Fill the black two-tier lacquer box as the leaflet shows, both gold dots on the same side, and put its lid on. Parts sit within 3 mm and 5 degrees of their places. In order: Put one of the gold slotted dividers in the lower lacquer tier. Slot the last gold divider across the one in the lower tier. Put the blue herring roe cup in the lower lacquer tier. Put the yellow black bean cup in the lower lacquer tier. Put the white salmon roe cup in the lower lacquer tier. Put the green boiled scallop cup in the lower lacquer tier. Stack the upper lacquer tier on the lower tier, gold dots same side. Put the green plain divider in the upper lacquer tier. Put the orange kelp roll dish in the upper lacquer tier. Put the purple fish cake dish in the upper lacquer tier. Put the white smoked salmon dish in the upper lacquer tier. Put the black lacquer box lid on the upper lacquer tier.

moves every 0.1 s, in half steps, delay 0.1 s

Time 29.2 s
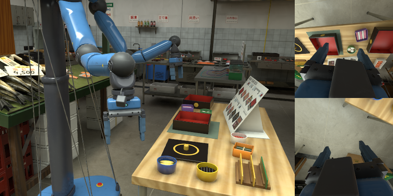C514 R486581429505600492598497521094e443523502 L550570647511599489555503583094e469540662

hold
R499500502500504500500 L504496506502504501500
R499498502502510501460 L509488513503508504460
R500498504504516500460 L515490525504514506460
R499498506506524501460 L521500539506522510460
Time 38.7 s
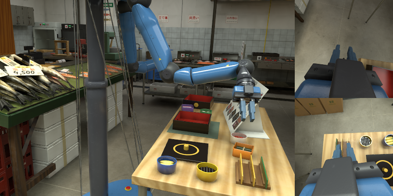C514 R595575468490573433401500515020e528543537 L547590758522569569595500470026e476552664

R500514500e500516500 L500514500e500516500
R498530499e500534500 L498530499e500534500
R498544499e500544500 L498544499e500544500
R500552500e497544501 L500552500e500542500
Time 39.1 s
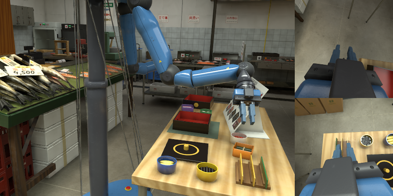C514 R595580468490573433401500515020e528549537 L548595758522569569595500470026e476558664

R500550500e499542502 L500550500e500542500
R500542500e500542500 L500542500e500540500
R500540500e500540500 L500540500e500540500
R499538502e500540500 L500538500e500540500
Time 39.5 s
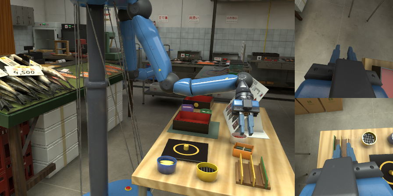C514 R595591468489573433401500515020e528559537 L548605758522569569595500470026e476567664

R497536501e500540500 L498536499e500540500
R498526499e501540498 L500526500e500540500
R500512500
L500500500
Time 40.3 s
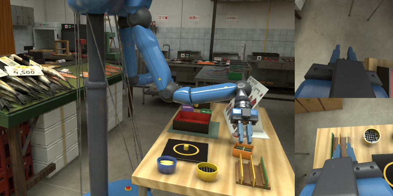C514 R595598468490573433401500515020e528566537 L548612758522569569595500470026e476574664

R499518506497512501500
R499532511496518503500
R498544513495522502500
R497544510496516500500
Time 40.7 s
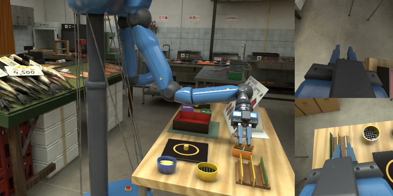C514 R595603469482571432403500526020e532564537 L548612758522569569595500470026e476574664

R499534506
R499520502
hold
hold
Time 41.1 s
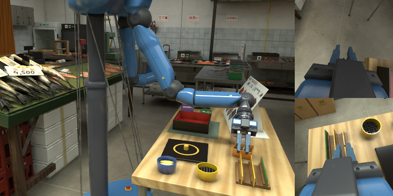C514 R595609470478570432405500530020e532564537 L548612758522569569595500470026e476574664

hold
hold
R502512501502502501500
R502526501
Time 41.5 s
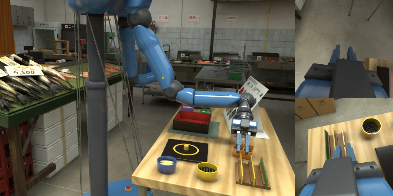C514 R595610471478571433405500531020e533563537 L548612758522569569595500470026e476574664

R500536500
R499538502
R499532502
R500522500
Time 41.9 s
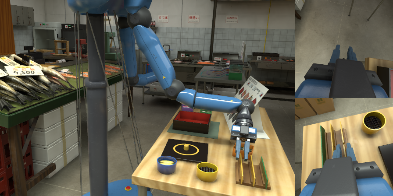C514 R595618471477571433405499531020e534563537 L548612758522569569595500470026e476574664

R500510500
R500502500
hold
R500500500500500500480
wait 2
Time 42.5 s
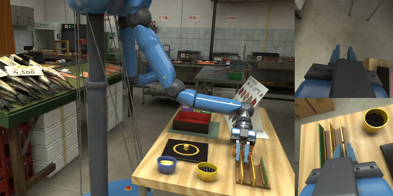C514 R595620471478571433405499531020e534563536 L548612758522569569595500470026e476574664

hold
hold
hold
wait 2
R500484500
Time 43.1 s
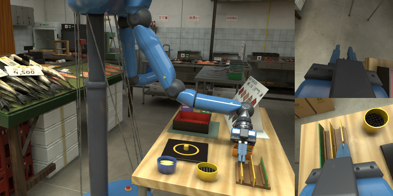C514 R595620471478571433405499531002e534563536 L548612758522569569595500470026e476574664

R499466502500498500500
R497446510501492498500
R494438522500484500500
R493446534499474502500
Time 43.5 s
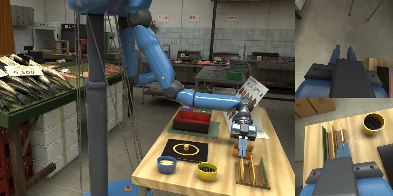C514 R595611472481572433404500527002e529566539 L548612758522569569595500470026e476574664

R493464543497466501500
R492480549498464499500
R492490549500462500500
R494494550500462500500
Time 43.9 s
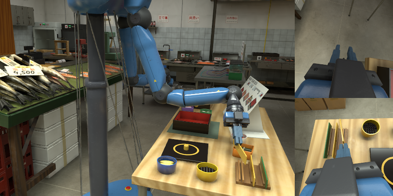C514 R593604482499571430400500502002e516571545 L548612758522569569595500470026e476574664

R494496550500462500500
R492498549500464500500
R492498549500464500500
R493498552500462500500
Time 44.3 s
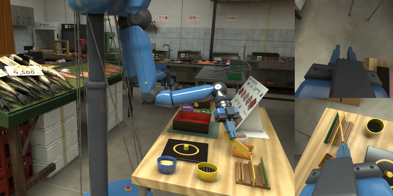C514 R592603493519571432404500473002e502574550 L548612758522569569595500470026e476574664

R493498552500462500500
R491498551500462500500
R493496552500462500500
R492496554500464500500
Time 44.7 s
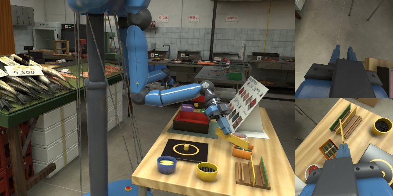C514 R590602505537571440415500447002e489575552 L548612758522569569595500470026e476574664

R492498554500464500500
R492498554500462500500
R490496553500462500500
R490496553501462498500
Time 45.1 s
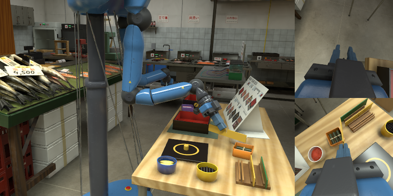C514 R588602517552571453434499425002e478574553 L548612758522569569595500470026e476574664

R489498555501462498500
R489498555500464500500
R489498555500464500500
R489498555500462500500
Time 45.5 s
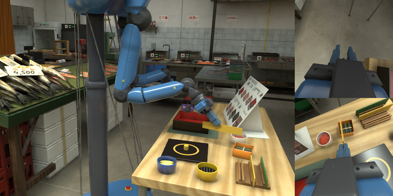C514 R586601529564571469457499410002e469572554 L548612758522569569595500470026e476574664

R488498557502462501500
R488496557502462501500
R487496556500462500500
R487496556500462500500
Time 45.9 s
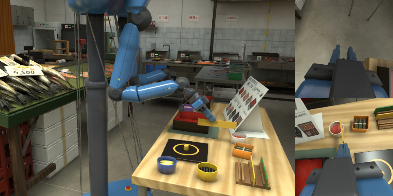C514 R583601541570571489485500401002e463571554 L548612758522569569595500470026e476574664

R486498557500462500500
R487498556501462498500
R487498556502462501500
R484496557502464501500
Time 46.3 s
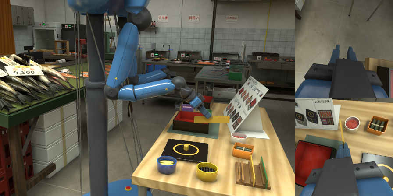C514 R580600554570571509514499401002e460570554 L548612758522569569595500470026e476574664

R484496557500464500500
R484498557500462500500
R484498557502462501500
R483498554502462501500
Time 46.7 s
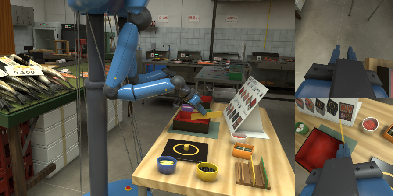C514 R577599566565571528541499409002e460570553 L548612758522569569595500470026e476574664

R483496554500462500500
R482496556500462500500
R482498556500462500500
R481502553502462501500
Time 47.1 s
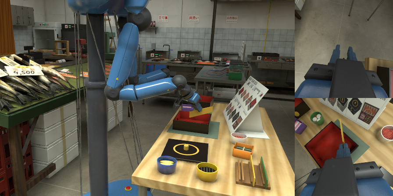C514 R573599579554571545565499424002e463571552 L548612758522569569595500470026e476574664

R481506553502464501500
R484514548500466500500
R485520540500472500500
R490526526500482500500
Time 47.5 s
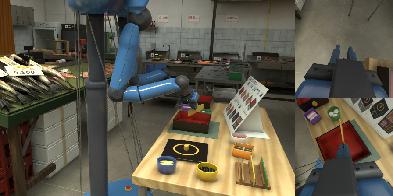C514 R569601590540571558583499444002e467572550 L548612758522569569595500470026e476574664

R494528513500490500500
R497518505
hold
hold
